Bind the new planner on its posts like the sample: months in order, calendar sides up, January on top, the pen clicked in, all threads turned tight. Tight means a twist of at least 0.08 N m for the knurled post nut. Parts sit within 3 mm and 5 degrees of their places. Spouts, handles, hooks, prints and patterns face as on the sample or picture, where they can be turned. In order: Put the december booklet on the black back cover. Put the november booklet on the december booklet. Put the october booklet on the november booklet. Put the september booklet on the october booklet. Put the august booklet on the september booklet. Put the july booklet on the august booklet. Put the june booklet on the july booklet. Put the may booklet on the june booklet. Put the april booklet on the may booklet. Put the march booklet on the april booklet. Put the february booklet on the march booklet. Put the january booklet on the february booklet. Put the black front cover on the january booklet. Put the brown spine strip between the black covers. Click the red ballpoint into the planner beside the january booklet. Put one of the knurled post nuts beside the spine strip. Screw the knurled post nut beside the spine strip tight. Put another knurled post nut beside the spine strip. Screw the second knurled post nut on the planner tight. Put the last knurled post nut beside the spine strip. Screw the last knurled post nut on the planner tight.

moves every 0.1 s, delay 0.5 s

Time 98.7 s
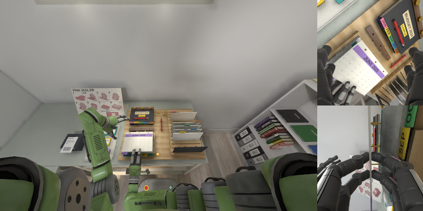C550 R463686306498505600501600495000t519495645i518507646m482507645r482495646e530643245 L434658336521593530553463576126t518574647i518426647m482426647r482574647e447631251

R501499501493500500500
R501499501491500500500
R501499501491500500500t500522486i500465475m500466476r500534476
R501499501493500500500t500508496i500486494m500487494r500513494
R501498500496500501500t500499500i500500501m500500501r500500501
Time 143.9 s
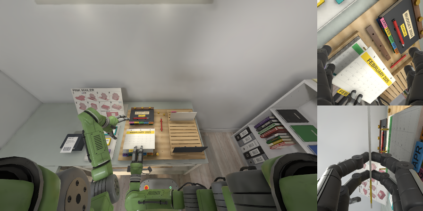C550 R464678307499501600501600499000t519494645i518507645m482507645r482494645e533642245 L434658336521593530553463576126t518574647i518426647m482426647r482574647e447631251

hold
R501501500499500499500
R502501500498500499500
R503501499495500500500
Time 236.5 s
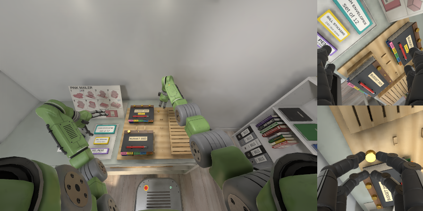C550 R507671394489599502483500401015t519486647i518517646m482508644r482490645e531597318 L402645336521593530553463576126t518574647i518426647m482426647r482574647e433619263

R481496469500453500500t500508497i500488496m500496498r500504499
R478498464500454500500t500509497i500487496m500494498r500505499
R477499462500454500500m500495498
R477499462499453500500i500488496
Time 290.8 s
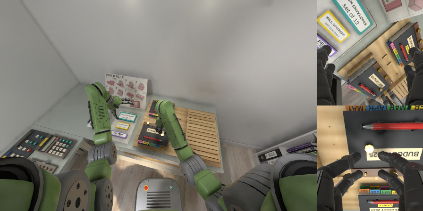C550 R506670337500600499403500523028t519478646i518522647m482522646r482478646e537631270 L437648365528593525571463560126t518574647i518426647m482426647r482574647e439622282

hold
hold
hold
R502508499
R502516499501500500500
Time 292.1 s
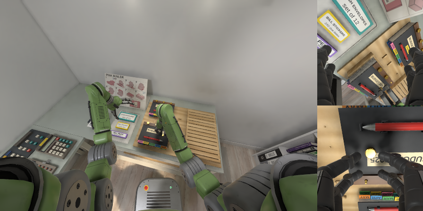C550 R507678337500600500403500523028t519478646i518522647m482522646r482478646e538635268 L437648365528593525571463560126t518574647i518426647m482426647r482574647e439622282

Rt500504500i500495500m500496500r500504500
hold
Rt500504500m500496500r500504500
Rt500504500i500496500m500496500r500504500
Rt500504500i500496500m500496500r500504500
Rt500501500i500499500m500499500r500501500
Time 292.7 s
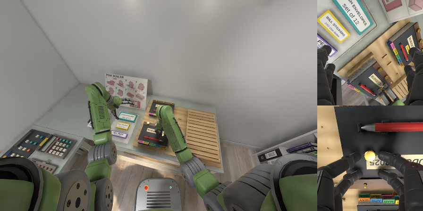C550 R507680337500600500403500523026t519479646i518521646m482521646r482479646e538635268 L437648366528593525571463560126t518574647i518426647m482426647r482574647e439622282

Rt500503499i500493498m500495498r500505498
Rt500507497i500489495m500491496r500509496
Rt500508497i500487495m500489496r500511496
Rt500509497i500487496m500491497r500509497
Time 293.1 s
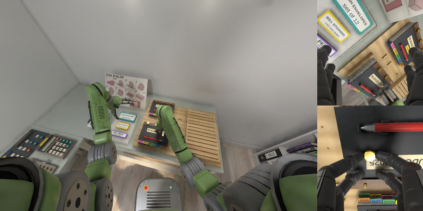C550 R507680337500600500403500523018t519483646i518517646m482516646r482483646e538635268 L437648366528593525571463560126t518574647i518426647m482426647r482574647e439622282

Ri500487496
hold
hold
R502497499500491500500
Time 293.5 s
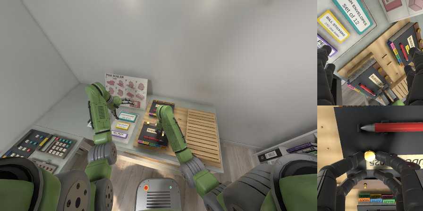C550 R507680337500600500403500523015t519484646i518515646m482510644r482490644e538636268 L437648366528593525571463560126t518574647i518426647m482426647r482574647e439622282

R502494499500480500500
R502491500500470500500
R502489500500463500500
R503487500500457500500
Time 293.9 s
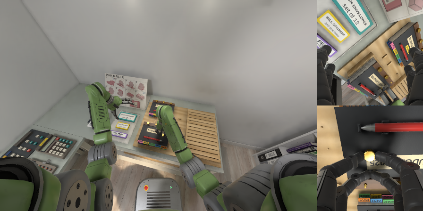C550 R507680337500600500403500523014t519484646i518515646m482506643r482493643e538635268 L437648366528593525571463560126t518574647i518426647m482426647r482574647e439622282

R503486500500454500500
R503486500500453500500
R503487501500453500500
R503490501500453500500
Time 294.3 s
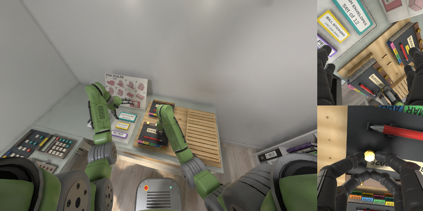C550 R508677337500600500400500491014t519484646i518515646m482506643r482493643e538633268 L437648365528593525571463560126t518574647i518426647m482426647r482574647e439622282

R504493501500453500500
R505496502500452499500
R506498502500452499500
R505499502500453500500
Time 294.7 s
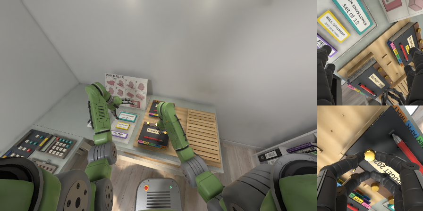C550 R508672337500600500427500432014t519484646i518515646m482506643r482493643e538629269 L437648366528593525571463560126t518574647i518426647m482426647r482574647e439622282

R505499502500453501500
R506499502501452500500e502489499 Le500501501
R507499502501452500500
R506500502500453500500
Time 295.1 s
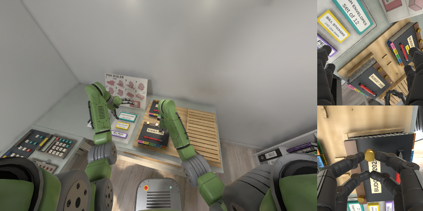C550 R510670338501600500487500401014t519484646i518515646m482506643r482493643e538625269 L437648366528593525571463560126t518574647i518426647m482426647r482574647e439622282

R506500502500453500500
R506499502500453500500
R506499502500452500500
R506499502501453500500
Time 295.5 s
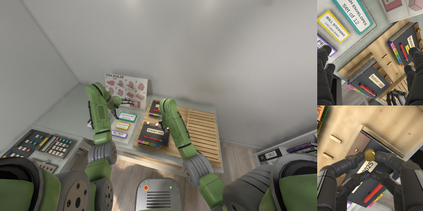C550 R512670340500600500553500415014t519484646i518515646m482506643r482493643e539621268 L437649365528593525571463560126t518574647i518426647m482426647r482574647e439623282

R505500502501453500500
R505500502500452500500
R506499502500453500500
R506499502500457500500
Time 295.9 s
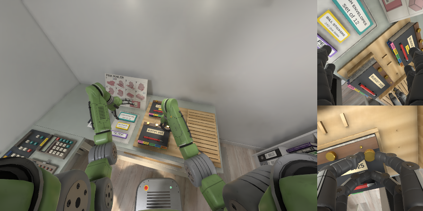C550 R514670341500600500595500468014t519484646i518515646m482506643r482493643e540618269 L437649365528593525571463560126t518574647i518426647m482426647r482574647e439623282

R505499502500461500500
R504501501500470500500
R503505500500479500500
R502509499501488500500
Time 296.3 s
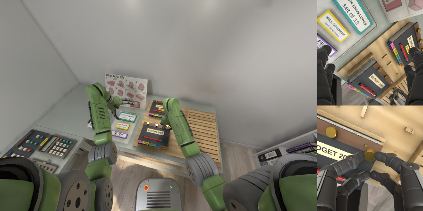C550 R516670342500600500593500536014t519484646i518515646m482506643r482493643e540615269 L437649366528593525571463560126t518574647i518426647m482426647r482574647e439623283

R501512499
R500508499
R500503499
R500500499500500500500
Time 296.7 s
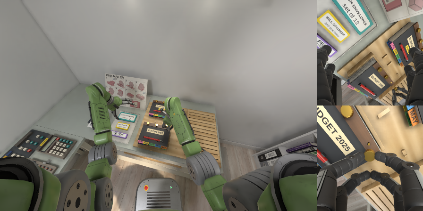C550 R518671343500600500564500577014t519484646i518515646m482506643r482493643e541614269 L437649365528593525571463560126t518574647i518426647m482426647r482574647e439623282

hold
hold
R500499499500501500500
R499499500500503500500
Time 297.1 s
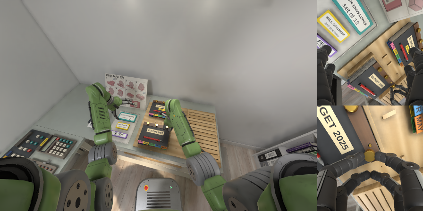C550 R518675343500600501558500581014t519484646i518515646m482506643r482493643e541615269 L437649365528593525571463560126t518574647i518426647m482426647r482574647e439623282

R497500501500505500500
R496501502500507500500
R496501502500508500500
R496501502500508500500
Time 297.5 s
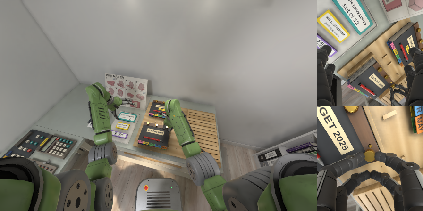C550 R518675343500600500558500581014t519484646i518515646m482506643r482493643e541615269 L437649365528593525571463560126t518574647i518426647m482426647r482574647e439623282

R497502501
R499503499500502500500
R501503499t500510496i500488495
R501503499
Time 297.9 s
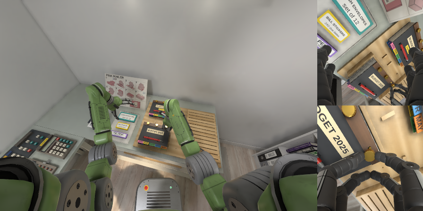C550 R517675344500600500563500577014t519484646i518515646m482506643r482493643e540615270 L437649366528593525571463560126t518574647i518426647m482426647r482574647e439623283

R501503499
R500503499
hold
R501500499
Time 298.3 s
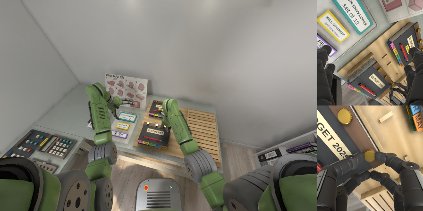C550 R516677345500600500569500572014t519484646i518515646m482506643r482493643e540616271 L437649365528593525571463560126t518574647i518426647m482426647r482574647e439623282

hold
hold
R498499497500516500500
R496499496500534500500
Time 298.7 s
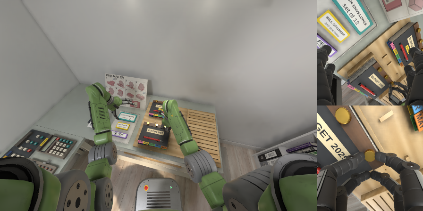C550 R516678345500600500569500572014t519485646i518515646m482506643r482493643e540617271 L437649365528593525571463560126t518574647i518426647m482426647r482574647e439623282

R494499496500548500500
R492499496500555500500
R491499498500558500500
R492500500500558500500
R492499502501559500500
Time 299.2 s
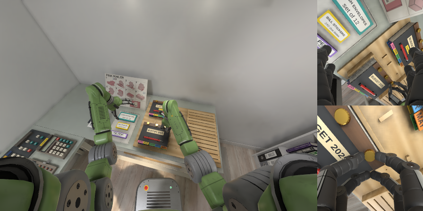C550 R516678344500600500575500566014t519485646i518515646m482506643r482493643e540617271 L437649366528593525571463560126t518574647i518426647m482426647r482574647e439623282

R492499503501559500500
R494499505500559500500
R495499507500559500500
R497499508500559500500
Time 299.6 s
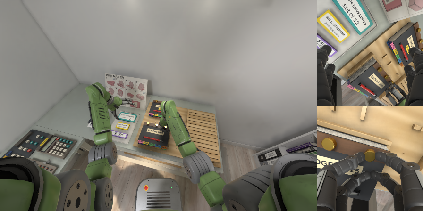C550 R512678344500600499599500487014t518485646i518515646m482506643r482493643e538621272 L437649366528593525571463560126t518574647i518426647m482426647r482574647e439623283

R499499508500559500500
R501499508500559500500
R502499508501559500500
R504499507501559500500
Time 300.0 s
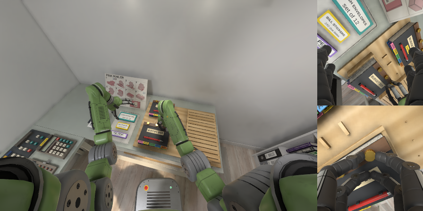C550 R509678345500600500564500423014t518485646i518515646m482506643r482493643e537623274 L437649366528593525571463560126t518574647i518426647m482426647r482574647e439623282

R506499506500559500500
R508499505500559500500
R509499503500558500500
R509499501500559500500
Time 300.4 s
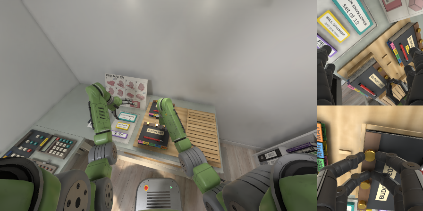C550 R508678349500600499473499404014t518485646i518516646m482506643r482493643e536626278 L437649365528593525571463560126t518574647i518426647m482426647r482574647e439623282

R510499500500559499500
R510499498500559499500
R509499496500558500500
R508499494500559500500
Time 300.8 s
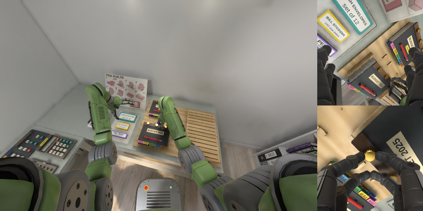C550 R510678352500600500410500457014t518485646i518516646m482506643r482493643e536628280 L437649365528593525571463560126t518574647i518426647m482426647r482574647e439623282

R507499493500559500500
R505499491500559500500
R504499491500558500500t500507498i500490497m500497499r500503499
R502499491500552500500t500502499i500497499m500499500r500501500
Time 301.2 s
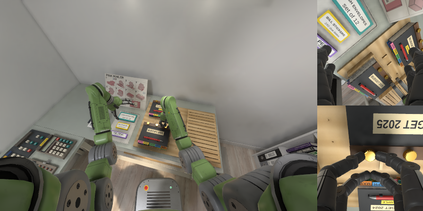C550 R514678352500600500408501540014t518485646i518516646m482506643r482493643e537631280 L437649365528593525571463560126t518574647i518426647m482426647r482574647e439623282

R501499493500540500500t500499500i500501500m500501500r500499500
R500499498500509500500t500499500m500501500r500499500
R501498503500477500500t500498500i500502500m500502500r500498500
R500498506500454499500t500498500i500502500m500503500r500497500
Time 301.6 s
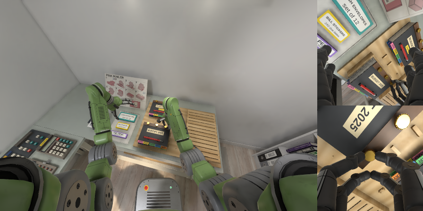C550 R517678349500600500469500595014t518485646i518516646m482506643r482493643e538634277 L437649365528593525571463560126t518574647i518426647m482426647r482574647e439623282

R498498507500445499500t500496500i500505500m500508501r500493501
R496498507501442499500t500496500i500503500m500510502r500491502
R494499506501441499500t500498500m500509502r500491502
R493499504501441499500t500499500i500501500m500507502r500493502
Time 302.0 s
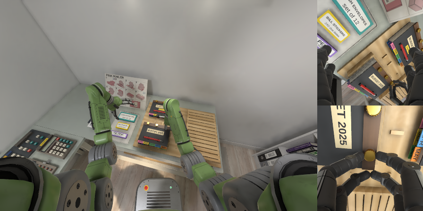C550 R517678348500600500504500600018t518483647i518517647m482508643r482492643e539635277 L437649365528593525571463560126t518574647i518426647m482426647r482574647e439623282

R493499502501441500500r500495502
R493499501502442500500m500503501r500497501
R492499499502442500500
R492499497502441501500r500499500
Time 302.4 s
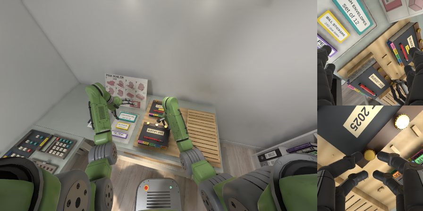C550 R516677351501600501432500574026t518479647i518521647m482515645r482485645e537632279 L437649365528593525571463560126t518574647i518426647m482426647r482574647e439623282

R492499495501441501500
R494499494501442501500
R495499493501441501500
R497499492501441502500
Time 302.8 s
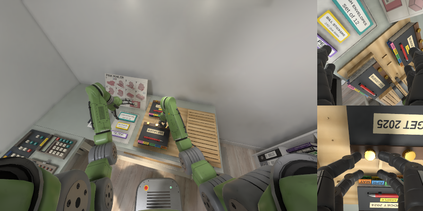C550 R513677352500600503400500508027t518478647i518521647m482520646r482480647e537631279 L437649365528593525571463560126t518574647i518426647m482426647r482574647e439623282

R498499491501441502500
R500499490500441502500
R502499490500441502500
R504499491499442502500
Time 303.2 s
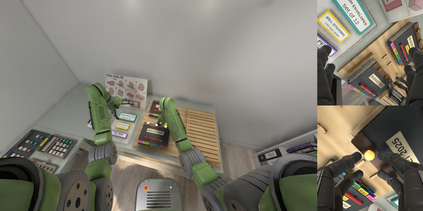C550 R509677351496600503436500423027t518478647i518521647m482521646r482479647e537629277 L437649365528593525571463560126t518574647i518426647m482426647r482574647e439623282

R505499492499441501500
R506499493499441501500
R507500494499441501500
R508499496499441501500
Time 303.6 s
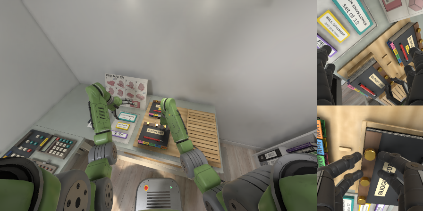C550 R508677347492600498517499401027t518478647i518521647m482521646r482479647e538627276 L437649365528593525571463560126t518574647i518426647m482426647r482574647e439623282

R508499498500441501500
R509500500500441500500
R509501500500442500500t500503500i500497500m500498500r500503500
R507501501500448500500t500505500i500495500m500496500r500505500
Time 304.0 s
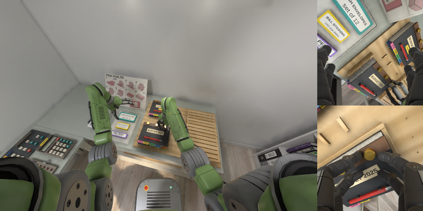C550 R510677344495599491585499448027t518478647i518521647m482521646r482479647e538622277 L437649365528593525571463560126t518574647i518426647m482426647r482574647e439623282

R506501502500458500500t500505500
R504501501500475500500t500505500i500495500m500496500r500505500
R502500500t500501500i500499500m500499500r500501500
R501500499500499500500t500504498i500494498m500495498r500505498
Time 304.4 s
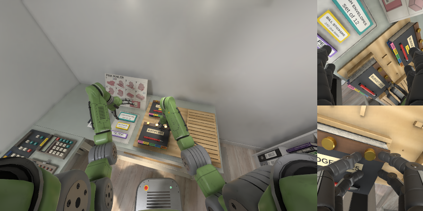C550 R514677344504599489595500530027t518478647i518521647m482521646r482479647e537617277 L437649365528593525571463560126t518574647i518426647m482426647r482574647e439623282

Rt500507497i500489496m500491497r500509496
R500500499500503500500t500509496i500487494m500488495r500512495
R498499498500517500500i500487495m500491497
R496499496500534500500t500510497i500487495m500494498
